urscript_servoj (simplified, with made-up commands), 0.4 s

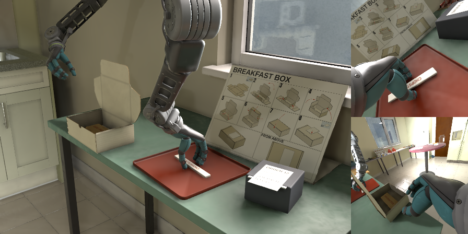R joints -61 48 17 105 118 -60 -61, 138 -339 1004, -38 58 -72, 83 56 1, 37, tips 15 21 125, 24 72 125, 6 72 125, -10 40 66. L joints 15 52 -108 100 51 -50 -113, -59 275 818, -1 1 -100, 100 3 -1, 42, tips 15 -18 124, 21 -75 125, 4 -75 125, -13 -75 121. Torso joints 623. Base. Camera 507 1123 1330, -48 -81 -33, -86 51 0
right: servoj([-1.0621, 0.8318, 0.2994, 1.8278, 2.0545, -1.0455, -1.0581])
right: rq_move(158)
right: set_thumb([0.015, 0.021, 0.125])
right: set_index([0.024, 0.072, 0.125])
right: set_middle([0.006, 0.072, 0.125])
right: set_ring([-0.010, 0.040, 0.066])
left: servoj([0.2675, 0.9103, -1.8919, 1.7382, 0.8982, -0.8810, -1.9678])
left: rq_move(143)
left: set_thumb([0.015, -0.018, 0.124])
left: set_index([0.021, -0.075, 0.125])
left: set_middle([0.004, -0.075, 0.125])
left: set_ring([-0.013, -0.075, 0.121])
set_torso([0.623])
set_base([0.000, 0.000, 0.0000])

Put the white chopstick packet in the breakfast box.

right: servoj([-1.0656, 0.8317, 0.3026, 1.8297, 2.0549, -1.0461, -1.0577])
right: set_index([0.024, 0.073, 0.125])
right: set_middle([0.006, 0.073, 0.125])
left: servoj([0.2677, 0.9045, -1.8919, 1.7274, 0.9103, -0.8799, -1.9786])
left: rq_move(200)
left: set_thumb([0.015, -0.023, 0.124])
left: set_index([0.021, -0.069, 0.125])
left: set_middle([0.004, -0.069, 0.125])
left: set_ring([-0.013, -0.069, 0.121])
set_base([0.000, 0.000, -0.0001])
